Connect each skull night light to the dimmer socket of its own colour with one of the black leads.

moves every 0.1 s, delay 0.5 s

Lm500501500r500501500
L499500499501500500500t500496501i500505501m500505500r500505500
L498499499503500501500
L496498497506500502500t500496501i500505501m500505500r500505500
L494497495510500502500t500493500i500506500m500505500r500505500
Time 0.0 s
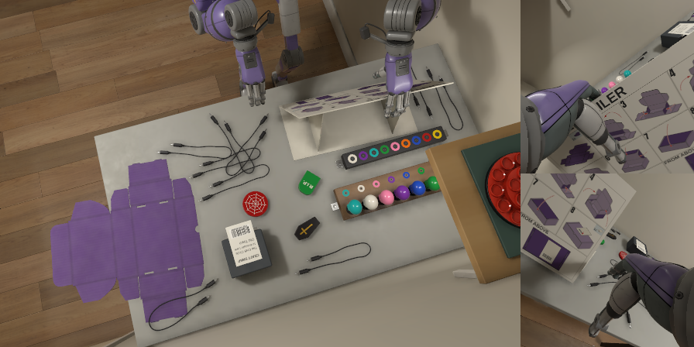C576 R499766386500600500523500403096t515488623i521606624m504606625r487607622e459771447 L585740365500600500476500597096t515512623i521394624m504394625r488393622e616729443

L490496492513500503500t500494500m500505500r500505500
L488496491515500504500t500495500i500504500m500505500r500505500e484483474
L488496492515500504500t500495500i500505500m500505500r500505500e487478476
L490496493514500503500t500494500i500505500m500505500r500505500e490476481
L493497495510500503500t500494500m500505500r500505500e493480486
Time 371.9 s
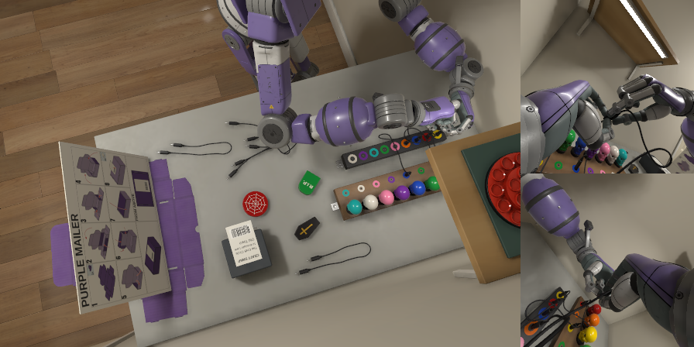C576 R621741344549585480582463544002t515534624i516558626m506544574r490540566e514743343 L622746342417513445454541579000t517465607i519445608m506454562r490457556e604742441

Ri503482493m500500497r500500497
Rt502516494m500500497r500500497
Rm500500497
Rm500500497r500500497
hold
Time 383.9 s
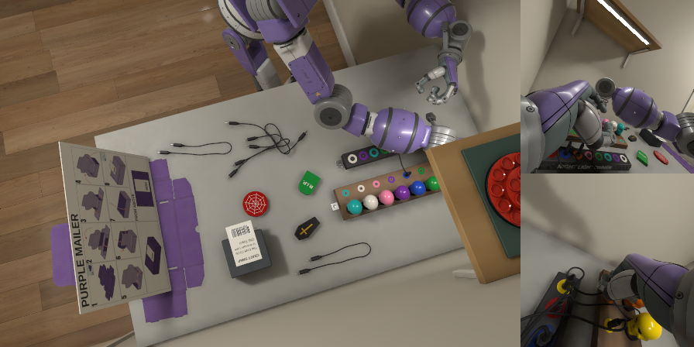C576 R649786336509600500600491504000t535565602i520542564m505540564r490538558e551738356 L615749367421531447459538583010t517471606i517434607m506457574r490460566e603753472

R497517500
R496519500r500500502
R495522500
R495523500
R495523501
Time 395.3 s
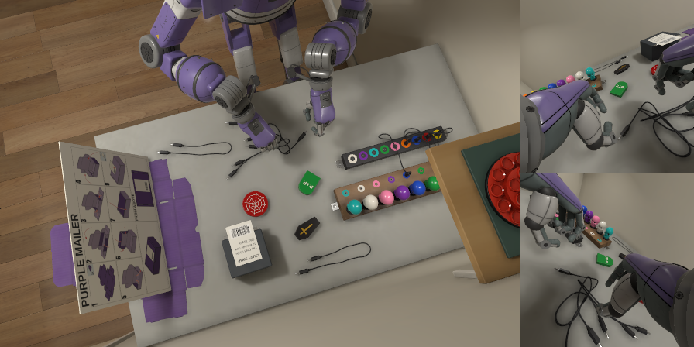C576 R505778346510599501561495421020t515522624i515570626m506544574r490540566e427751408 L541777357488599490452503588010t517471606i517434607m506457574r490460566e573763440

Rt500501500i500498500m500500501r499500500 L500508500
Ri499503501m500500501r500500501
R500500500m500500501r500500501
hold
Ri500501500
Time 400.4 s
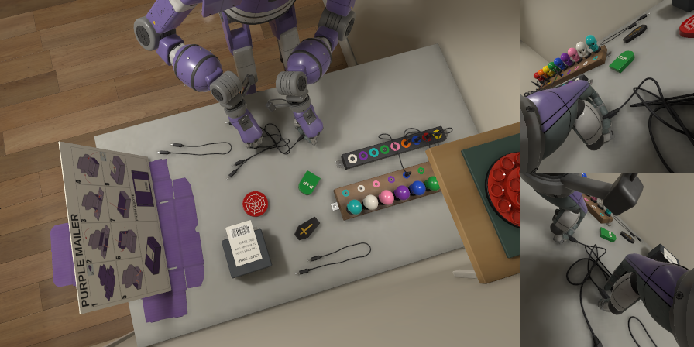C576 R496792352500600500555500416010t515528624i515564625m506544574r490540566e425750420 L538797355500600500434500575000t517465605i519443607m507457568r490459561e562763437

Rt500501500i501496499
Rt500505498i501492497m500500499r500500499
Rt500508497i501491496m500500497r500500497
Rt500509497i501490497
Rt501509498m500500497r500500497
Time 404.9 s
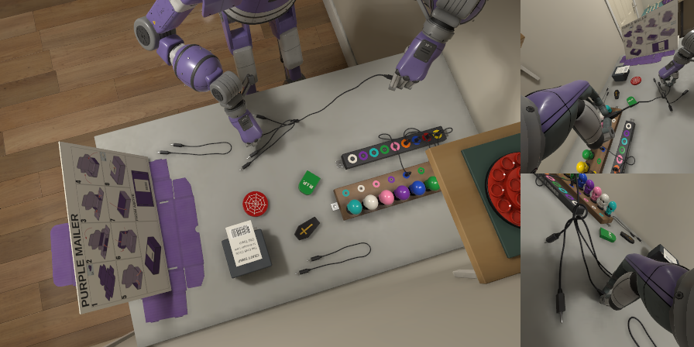C576 R496792352500600500555499416000t515536624i516556626m506544567r490542559e425750420 L586709362496600496549505587000t518464607i519444608m507455563r489457556e627715428

L505491500e503491501
hold
hold
hold
hold
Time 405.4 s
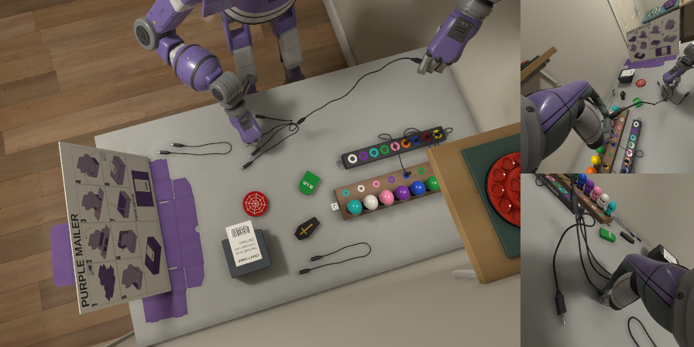C576 R496792352500600500555499416000t515536624i516556626m506544567r490542559e425750420 L595694362495600496549505587000t518464607i519444608m507455563r489457556e631703427

hold
hold
hold
hold
hold
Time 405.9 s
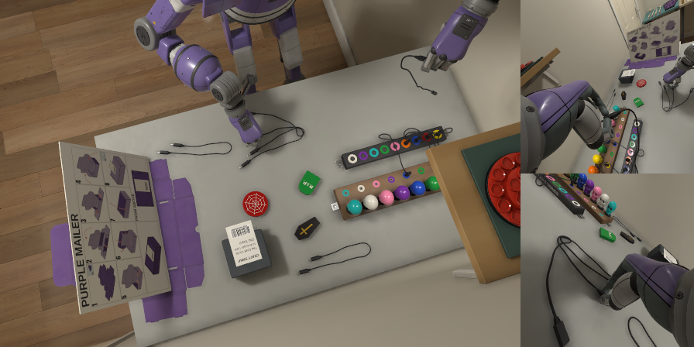C576 R496792352500600500555500416000t515536624i516556626m506544567r490542559e425750420 L595694362495600496549505587000t518464607i519444608m507455563r489457556e631702428

hold
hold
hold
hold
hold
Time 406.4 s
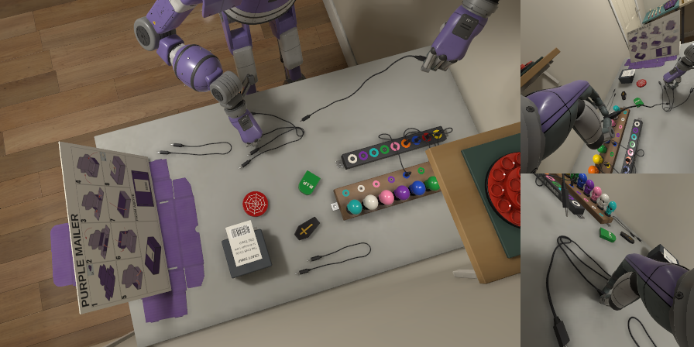C576 R496792352500600500555500416000t515536624i516556626m506544567r490542559e425750420 L595694362496600496549505587000t518464607i519444608m507455563r489457556e631702428

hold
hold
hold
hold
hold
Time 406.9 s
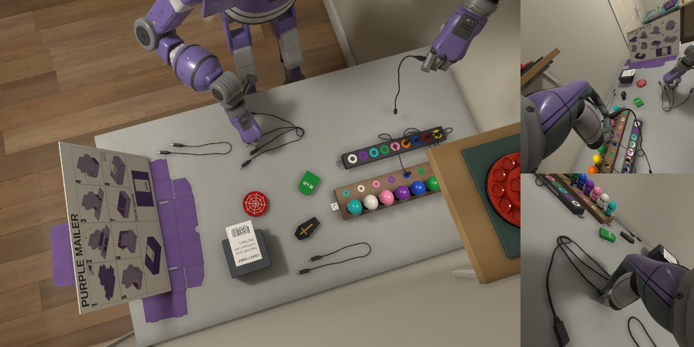C576 R496792352500600500555500416000t515536624i516556626m506544567r490542559e425750420 L595694362496600496549505587000t518464607i519444608m507455563r489457556e631702428

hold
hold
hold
Lt499491495i502509494r500500499
hold
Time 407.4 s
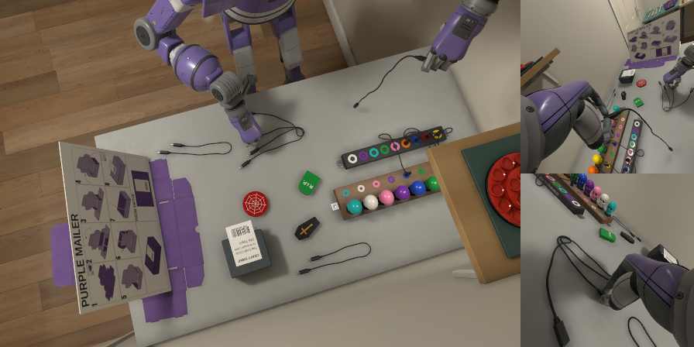C576 R496792352500600500555500416000t515536624i516556626m506544567r490542559e425750420 L595694362496600496549505587000t518464607i519444608m507455563r489457556e631702428

hold
hold
Rt503509497
hold
hold
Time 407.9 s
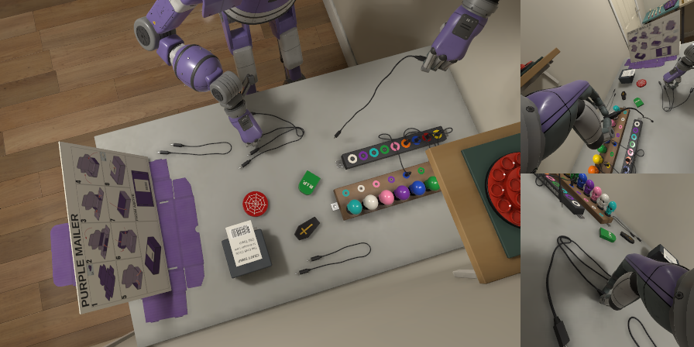C576 R496792352500600500555500416000t515536624i516556626m506544567r490542559e425750420 L595694362496600496549505587000t517464606i519444608m507455563r489457556e631702428

hold
hold
hold
hold
hold
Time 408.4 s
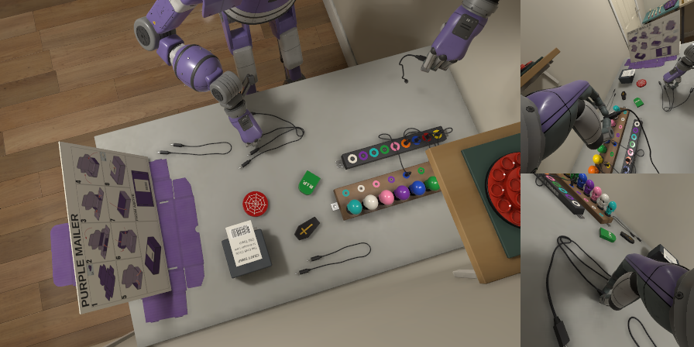C576 R496792352500600500555500416000t516536624i516556626m506544567r490542559e425750420 L595694362496600496549505587000t517464606i519444608m507455563r489457555e631702428

hold
hold
hold
hold
hold
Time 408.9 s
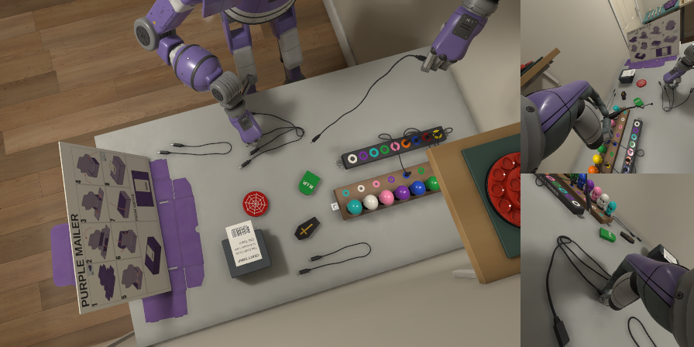C576 R496792352500600500555500416000t516537624i516556626m506544567r490542559e425750420 L595694362495600496549505587000t517464606i519444608m507455563r489457555e631702428

hold
hold
hold
Lt501492496
hold
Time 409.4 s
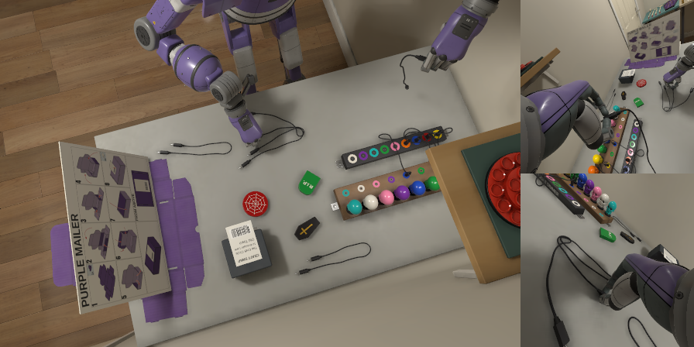C576 R496792352500600500555500416000t516537624i516556626m506544567r490542559e425750420 L595694362496600496549505587000t517464606i519444608m507455563r489457555e631702428

hold
hold
Rt501508498
hold
hold
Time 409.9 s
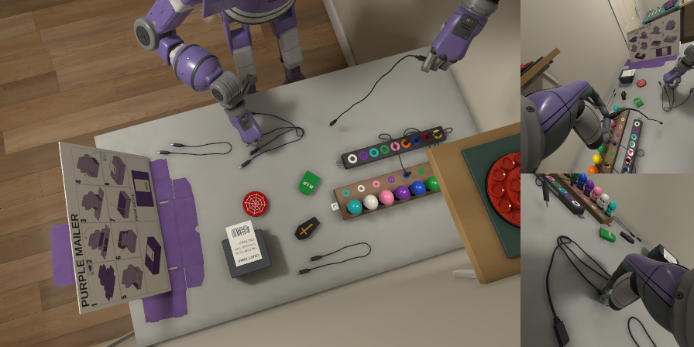C576 R496792352500600500555500416000t516537624i516556626m506544567r490542559e425750420 L595694362496600496549505587000t517464606i519444608m507455563r489457555e631702428

hold
hold
hold
hold
hold
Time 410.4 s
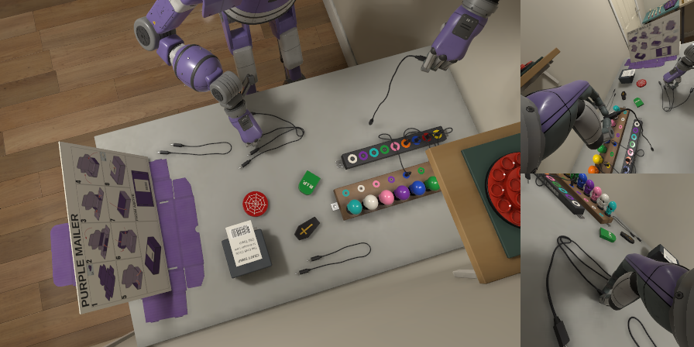C576 R496792352500600500555500416000t516536624i516556626m506544567r490542559e425750420 L595694362496600496549505587000t517464606i519444608m507455563r489457555e631702428

hold
hold
hold
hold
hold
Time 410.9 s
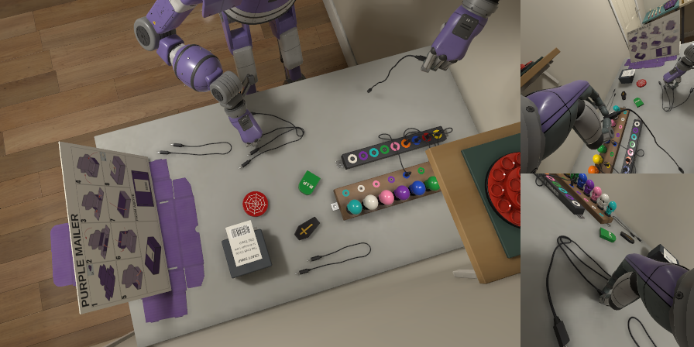C576 R496792352500600500555500416000t516536624i516556626m506544567r490542559e425750420 L595694362496600496549505587000t517464606i519444608m507455563r489457555e631702428

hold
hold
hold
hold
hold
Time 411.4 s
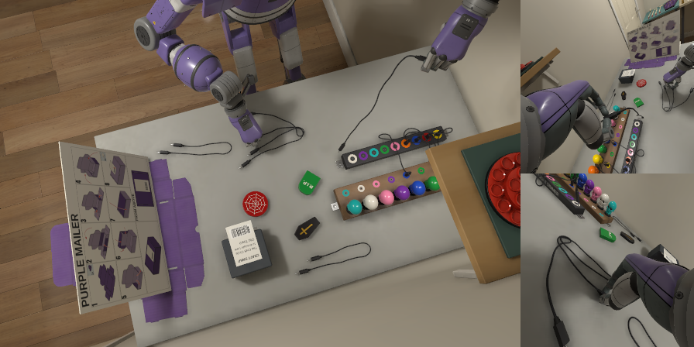C576 R496792352500600500555500416000t516536624i516556626m506544567r490542559e425750420 L595694362496600496549505587000t517464606i519444608m507455563r489457555e631702428

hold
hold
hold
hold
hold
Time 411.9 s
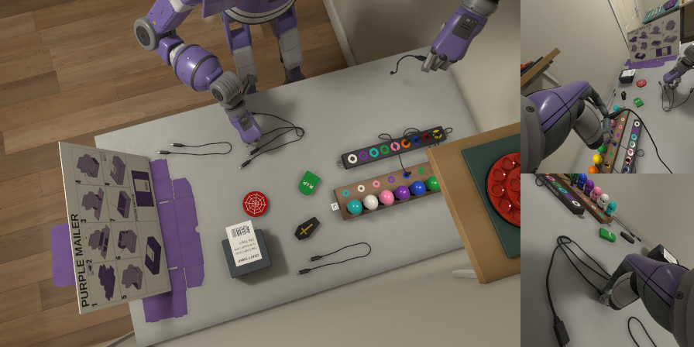C576 R496792352500600500555500416000t516536624i516556626m506544567r490542559e425750420 L595694362496600496549505587000t517464606i519444608m507455563r489457555e631702428

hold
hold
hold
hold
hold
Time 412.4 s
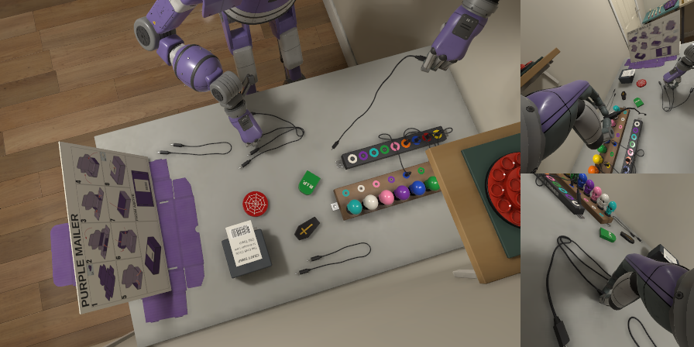C576 R496792352500600500555500416000t516536624i516556626m506544567r490542559e425750420 L595694362495600496549505587000t517464606i519444608m507455563r489457555e631702428

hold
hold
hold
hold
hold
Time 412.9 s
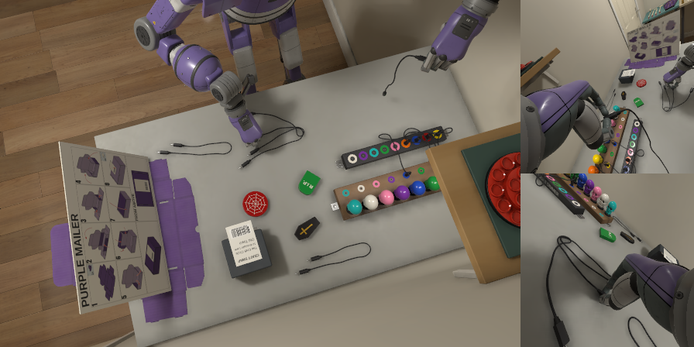C576 R496792352500600500555500416000t516536624i516556626m506544567r490542559e425750420 L595694362496600496549505587000t517464606i519444608m507455563r489457555e631702428

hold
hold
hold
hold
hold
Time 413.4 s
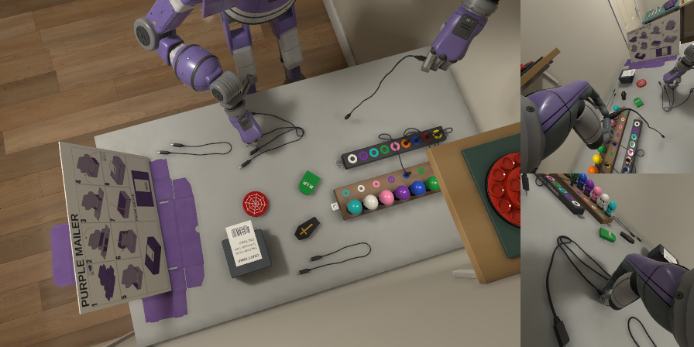C576 R496792352500600500555500416000t516536624i516556626m506544567r490542559e425750420 L595694362496600496549505587000t517464606i519444608m507455563r489457555e631702428

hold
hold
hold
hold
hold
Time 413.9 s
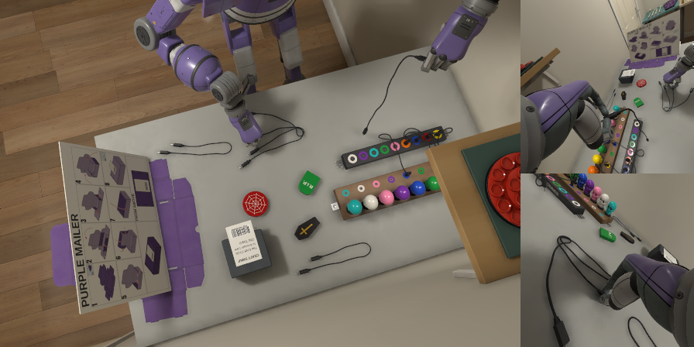C576 R496792352500600500555500416000t516536624i516556626m506544567r490542559e425750420 L595694362496600496549505587000t517464606i519444608m507455563r489457555e631702428

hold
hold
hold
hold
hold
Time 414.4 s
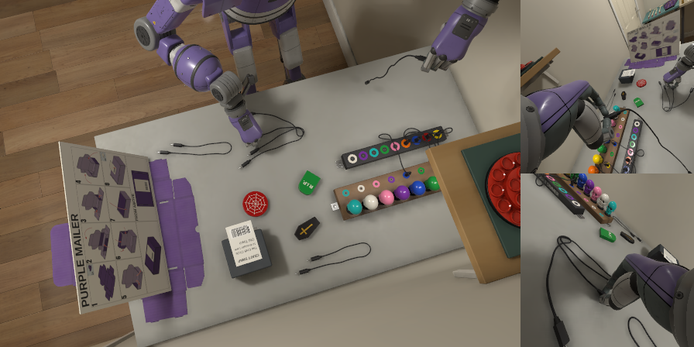C576 R496792352500600500555500416000t516536624i516556626m506544567r490542559e425750420 L595694362496600496549505587000t517464606i519444608m507455563r489457555e631702428

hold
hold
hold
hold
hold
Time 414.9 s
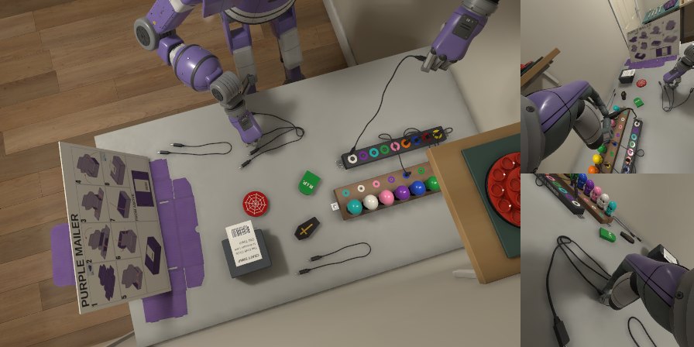C576 R496792352500600500555500416000t516536624i516556626m506544567r490542559e425750420 L595694362496600496549505587000t517464606i519444608m507455563r489457555e631702428

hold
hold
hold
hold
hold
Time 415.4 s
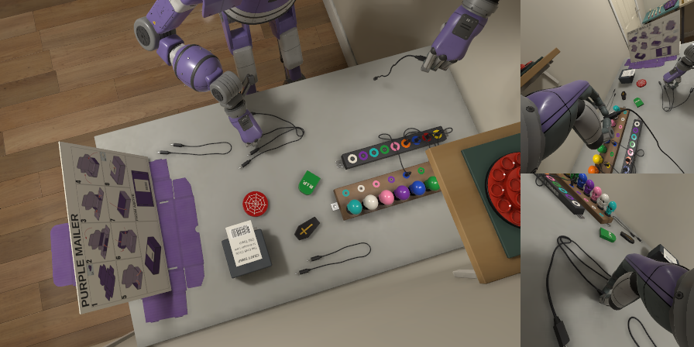C576 R496792352500600500555500416000t516536624i516556626m506544567r490542559e425750420 L595694362496600496549505587000t517464606i519444608m507455563r489457555e631702428

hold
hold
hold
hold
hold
